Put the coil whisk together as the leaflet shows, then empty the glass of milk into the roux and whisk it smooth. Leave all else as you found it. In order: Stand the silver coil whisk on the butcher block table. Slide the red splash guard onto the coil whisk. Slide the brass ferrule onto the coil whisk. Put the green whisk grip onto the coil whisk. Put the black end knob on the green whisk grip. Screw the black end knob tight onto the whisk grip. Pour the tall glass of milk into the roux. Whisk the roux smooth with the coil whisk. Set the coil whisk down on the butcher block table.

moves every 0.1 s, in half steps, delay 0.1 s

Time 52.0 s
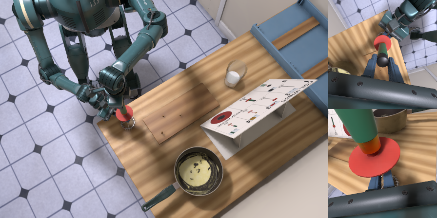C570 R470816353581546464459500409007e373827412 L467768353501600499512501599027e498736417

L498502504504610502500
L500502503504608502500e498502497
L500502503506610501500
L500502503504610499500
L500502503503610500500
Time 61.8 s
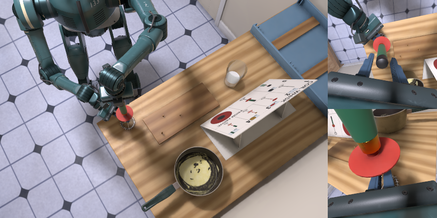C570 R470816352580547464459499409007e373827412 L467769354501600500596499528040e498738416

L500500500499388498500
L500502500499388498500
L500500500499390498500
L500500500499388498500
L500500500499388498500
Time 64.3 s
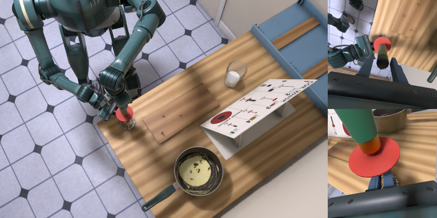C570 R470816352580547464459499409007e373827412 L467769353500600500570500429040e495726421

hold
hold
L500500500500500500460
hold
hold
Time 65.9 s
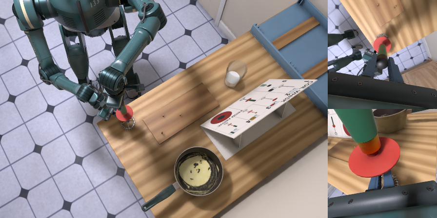C570 R470816353581547464459500409007e373827412 L467769353501600499472500404027e496728420

L500500503504612502500
L500500503504610502500
L500498503504612502500
L500498503504612502500
L501498502504612502500
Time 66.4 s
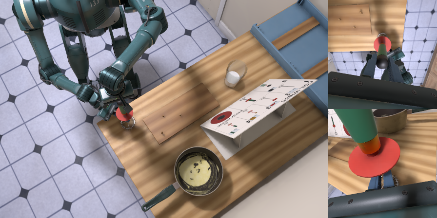C570 R471816353581547463459499409007e373827412 L467769353500600500403500477027e497732419

L501498502503612500500e500504497
L500498503501610502500
L500498503501610502500
L501498502504612502500
L501498502504612502500
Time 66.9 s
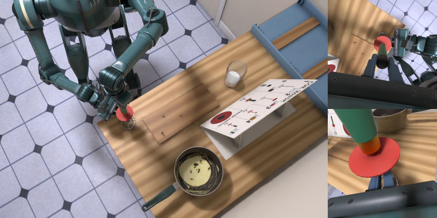C570 R471816353580547463459499409007e373827412 L467769353501600500439501579027e498734418

L501498502504612502500
L500498503504612502500
L500498503504612502500
L500498503504610502500
R500500500 L501498502504610502500
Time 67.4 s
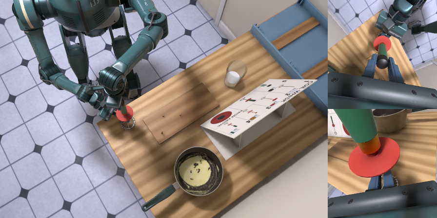C570 R470816353580547464459500409007e373826412 L467769353501600499528500596027e499736417

L501498502504612502500
L501498502504612502500e496502498
L500498503504612502500
L498498501503612500500
L498498501503612500500
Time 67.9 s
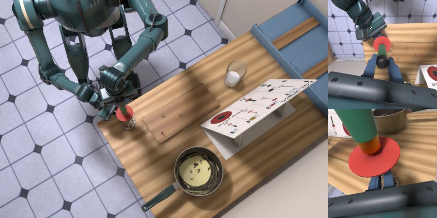C570 R471816353580547464459500409007e373827412 L467769353500600500597500524027e499738417

L500498500503586500500
L500498500501542502500
L500498500500512500500
hold
hold
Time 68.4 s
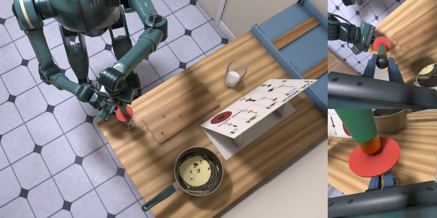C570 R470816353580547464459500409007e373827412 L467769353500600500597500474027e498739416

L498498501500498500513
hold
L500498500500500500500
hold
L500500500500476500500
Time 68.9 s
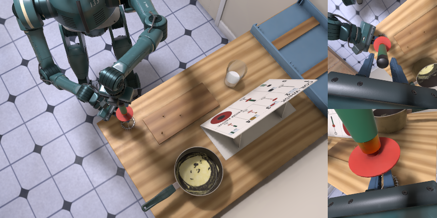C570 R470816353580547464459500409007e373827412 L467769353500600500597500475040e498739416

L500502500499430498500
L500502500499400498500
L500500500499390498500
L500500500499388498500e499488506
L500500500499388498500
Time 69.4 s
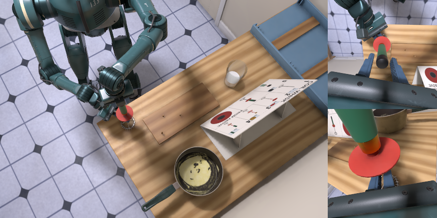C570 R470816353580547464459500409007e373827412 L466769353501600500588499548040e498738416

L500500500499390498500
L500500500499390498500
L500500500499388498500
L500500500499388498500
L500500500499388498500
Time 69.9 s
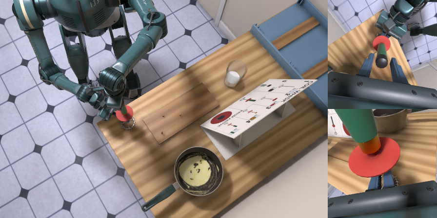C570 R470816353580547464459500409007e373827412 L467769353501600501503499600040e498736417

L500502500499388498500
L500500500499390498500
L500500500499390498500e499486508
L500500500498388497500
L500500500498388497500
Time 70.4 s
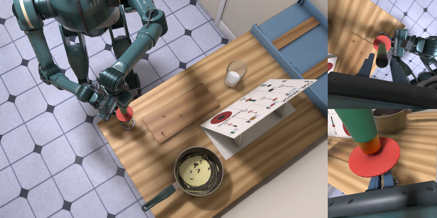C570 R470816353580547464459500409007e373827412 L467769353500600501415500553040e497734418

L500500500499388498500
L500500500499390498500
L500500500499390498500
L500500500499388498500
L500500500499388498500
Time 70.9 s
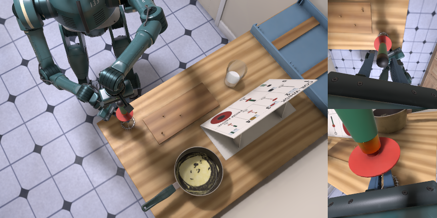C570 R470816353580547464459500409007e373827412 L467769353500600501412500453040e497731419

L500500500499390498500
L500500500499388498500
L500500500499388498500
L500500500500390497500e491484507
L500500500499390498500
